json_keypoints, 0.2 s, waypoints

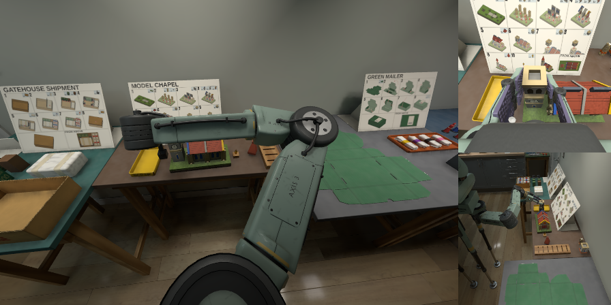R 732 169 1024, 84 5 -53, 6 -100 0, 39. Base. Head -5 43. Camera 239 -7 1346, 73 -7 -68, -9 -100 0
{"arm": {"points": [630.3, 163.4, 1088.1, 729.8, 199.0, 1024.0, 733.5, 139.6, 1024.2]}, "base": [0.0, 0.0, 0.000], "head": [-0.089, 0.746]}

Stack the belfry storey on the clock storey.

{"arm": {"points": [629.7, 163.4, 1081.7, 729.1, 194.2, 1017.0, 732.2, 144.6, 1017.2]}, "base": [-0.7, 0.0, 0.000], "head": [-0.088, 0.746]}
